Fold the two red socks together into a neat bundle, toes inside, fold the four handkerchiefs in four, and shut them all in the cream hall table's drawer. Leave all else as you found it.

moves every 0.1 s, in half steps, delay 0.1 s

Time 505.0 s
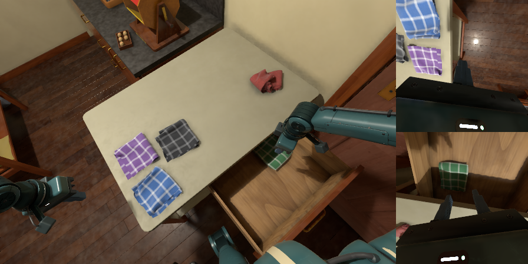C564 R559659315505600505450507414048e596561266 L398638268515598508413517454000e366590192

R516478551499470486500
R516478551499470486504
R516478551501470484500
R518478552501470484503
R518478552499470486500
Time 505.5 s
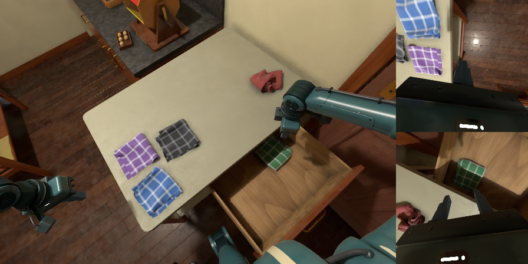C564 R563653329517598507478511403055e595568270 L398638268515598508413517454000e366590192

R516480551499470486504
R513482553502470486500
R510486555502472486503
R505494559501472484500
R499502564501470484504
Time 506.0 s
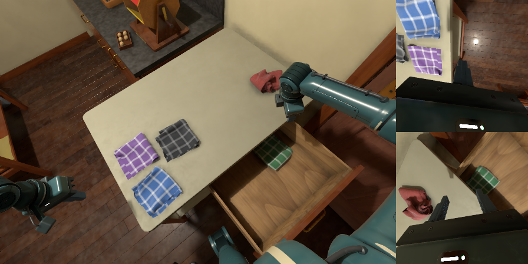C564 R567648343527595513507512401065e591577275 L398638268515598508413517454000e366590192

R499506567501470484500
R499506561501472484500
R498504537
R500502513500494497500
hold
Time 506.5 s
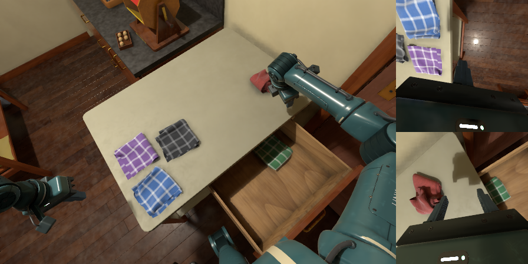C564 R566648358535592520532508406069e583588282 L398639269515598508413517453000e366590192

hold
R498498527501490494504
R496496554499478488508
R495496562499474486500
R496496564499474486500
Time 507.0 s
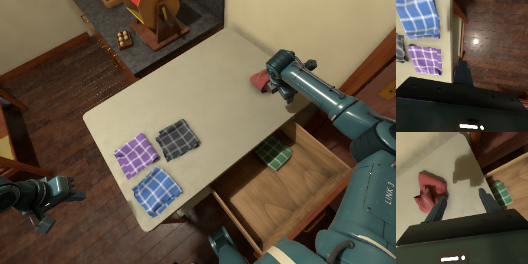C564 R566648364537590523540507409077e579591284 L398638268515598508413517453000e366590192

R491498563499478488500
R487502561500482490503
R484506561502486493500
R483510556502488493500
R486524541
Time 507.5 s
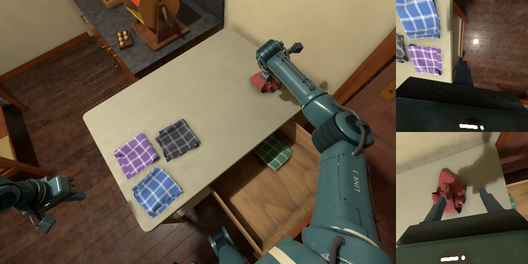C564 R564648380541587529557501418080e563595293 L398639268515598508413517453000e366590192

R491536525502496499500
R497528510
hold
hold
hold
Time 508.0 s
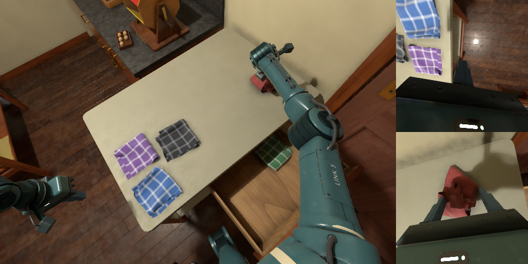C564 R562654386541586531560500420080e554597296 L398638268515598508413517454000e366590192

hold
R500502500
R502504499
R500508497
R502510496
R504510495
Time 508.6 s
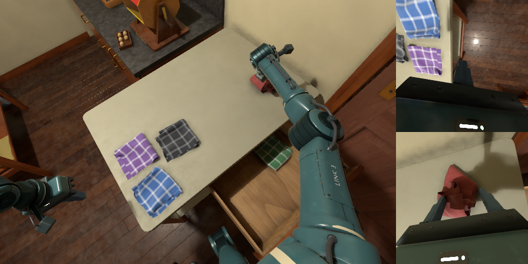C564 R562655386541586531560500420080e554597296 L398639268515598508413517454000e366590192

R505508496
R502508496
R502510496
R502510496
R502510496
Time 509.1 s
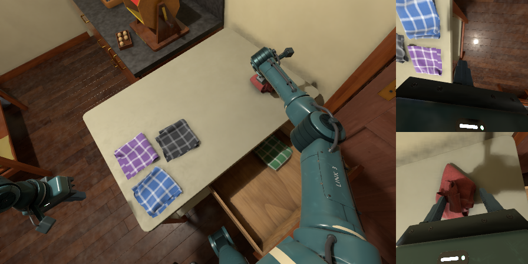C564 R563657385541586531560500420080e555598295 L398639268515598508413517454000e366590192

R502510496
R502510496
R504510495
R505510496
R503510498
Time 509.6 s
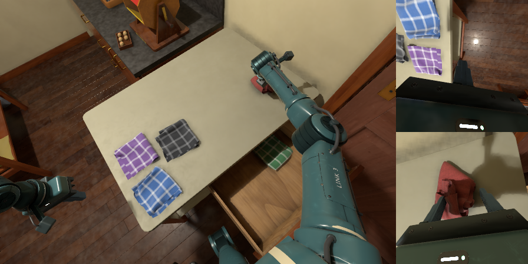C564 R563660384541585532560501420080e556600294 L398639268515598508413517454000e366590192

R500512497
R502514499
R500498500
hold
hold
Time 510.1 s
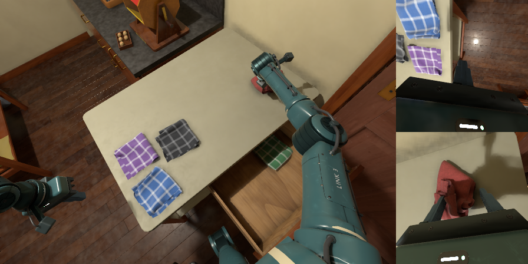C564 R563660384541585532560501420080e557600294 L398639268515598508413517454000e366590192

hold
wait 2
R503502498
R504500495497500500500
R504502492496500498500
R504502489
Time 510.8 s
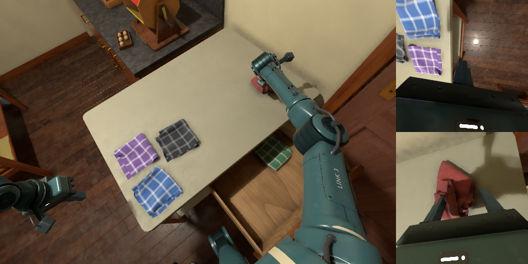C564 R563660383541586531560500420080e557600294 L398639268515598508413517454000e366590192

R505502484
R508502478
R509502475
R508504474
R506502472
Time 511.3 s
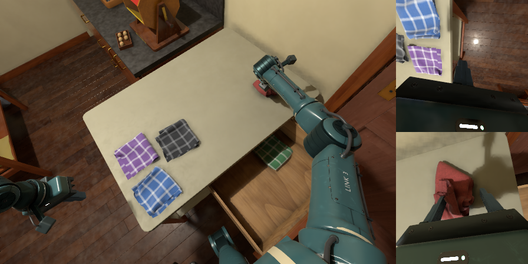C564 R565660379542586531560499420080e563600291 L398638268515598508413517454000e366590192

R508502471
R508504471
R508502474
R506502478
R505502481
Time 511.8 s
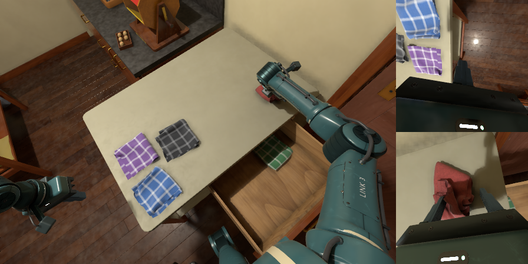C564 R567661371542586531560499420080e572598287 L398638268515598508413517454000e366590192

R505504486
R502502493
hold
hold
hold
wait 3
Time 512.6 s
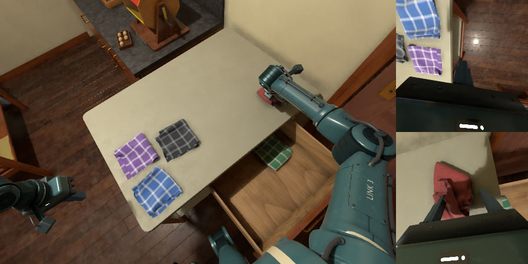C564 R568661369542586530560499420080e575597285 L398638268515598508413517454000e366590192

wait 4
R501504494500498500500
R503502488501498502500
R505502481
R504502476
R505502474
R507502469
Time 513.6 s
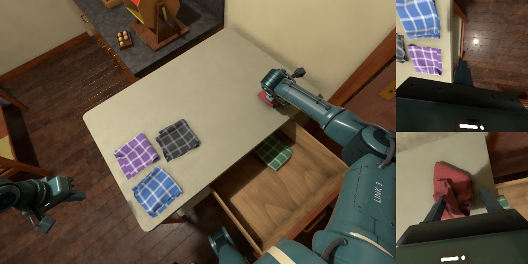C564 R568661365541586532561501420080e579595283 L398638268515598508413517454000e366590192

R508502468
R505504468
R505504468
R507502467
R507504469502500503500
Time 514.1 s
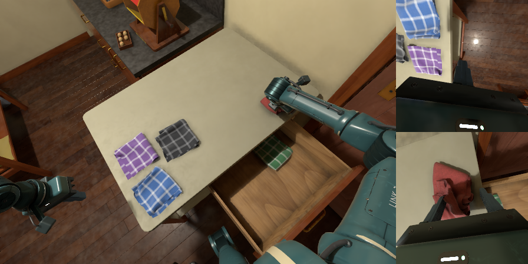C564 R570661356541586532561501420080e585590279 L398639268515598508413517454000e366590192

R506506472508500507500
R506506472510500510500
R506506475513500510500
R504508479518500514500
R502508480521500517500
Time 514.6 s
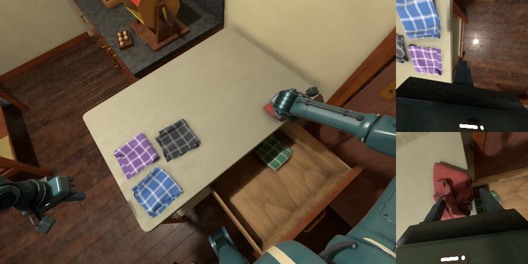C564 R572662349535585539560511421080e592580274 L398639268515598508413517454000e366590192

R502506483522500518500
R502506486525500519500
R500506487525500519500
R499506488525500519500
R500506490526500520500
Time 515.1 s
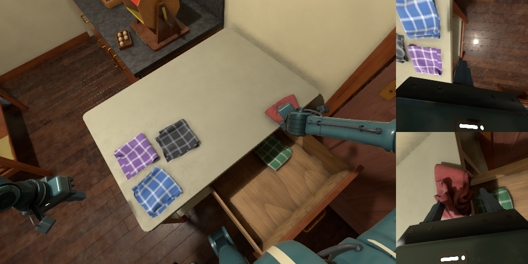C564 R572663345521579557556538426080e594568271 L398639268515598508413517454000e366590192

R499504493526500520500
R496504495526500520500
R498504497525502519500
R498508497525502519500
R498508497524500517500
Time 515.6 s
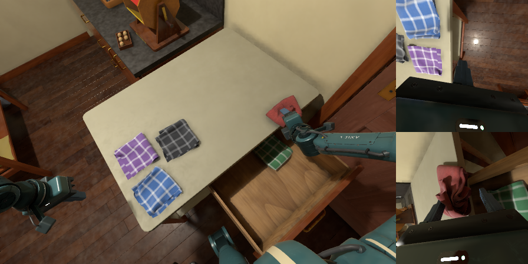C564 R572665342508566575547564439080e595567269 L398638268515598508413517454000e366590192

R498510497524500517500
R497508500522500516500
R497508500518500514500
R499506498513500510500
R499504498511500507500
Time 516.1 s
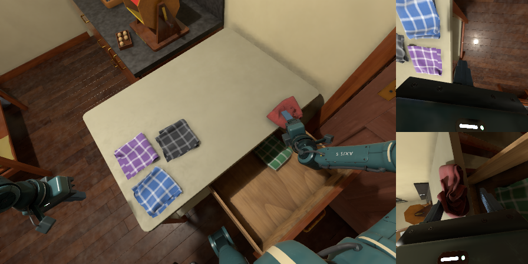C564 R571667342499550587536581453080e595573270 L398638268515598508413517454000e366590192

R499502498506500505500
hold
hold
R498502501500500500497
R498504501
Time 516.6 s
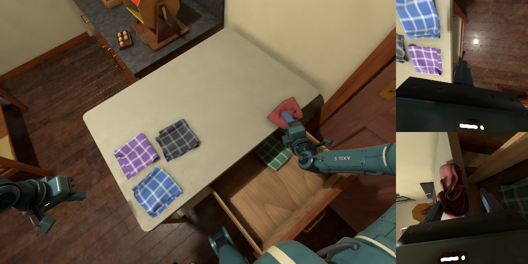C564 R571668342497546589532585458080e595575271 L398639268515598508413517454000e366590192

R498502504500502500497
R498500504
R497496502500500500497
R497494500
R500494497500500500497
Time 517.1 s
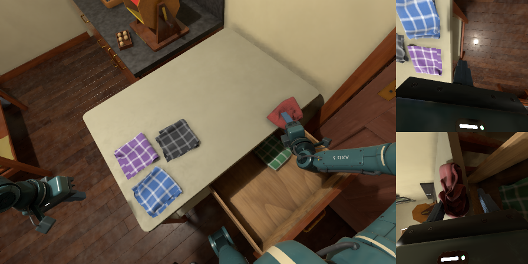C564 R570668342498545589532585458071e595575271 L398639268515598508413517454000e366590192

R499492496
R501492494500500500497
R501492494
R501494494500500500497
R501494494
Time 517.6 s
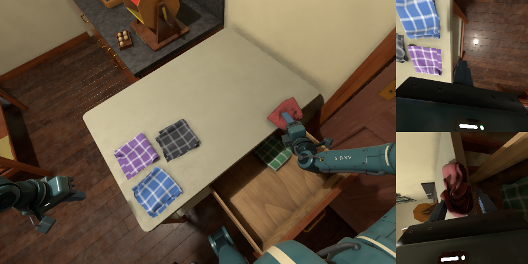C564 R570666341498545589532585458065e595573270 L398639268515598508413517454000e366590192

R501494494500500500497
R501494494
R501492494500500500497
R501492494
R501494494500500500497
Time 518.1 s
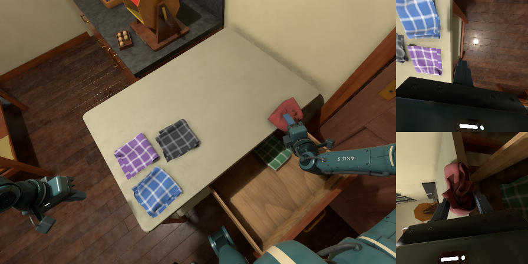C564 R570664340498545589532585458056e595571270 L398639268515598508413517454000e366590192

R499496496
R499496496500500500497
R500498497
R500500497500500500497
hold
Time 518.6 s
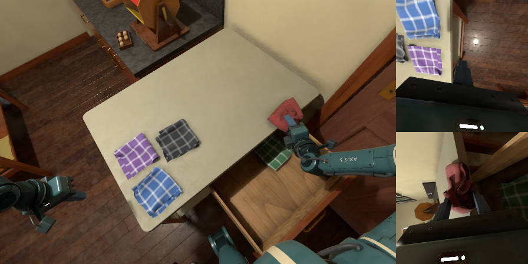C564 R570663338498545589532585458050e595570269 L398639268515598508413517454000e366590192

R500500500500500500497
hold
R500500500500500500497
hold
R500500500500500500497
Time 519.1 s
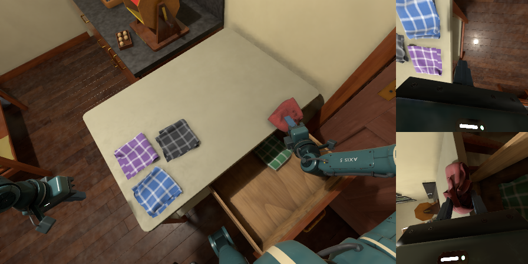C564 R570663338498545589532585458041e595570269 L398639268515598508413517454000e366590192

hold
R500500500500500500497
hold
R500500500500500500497
hold
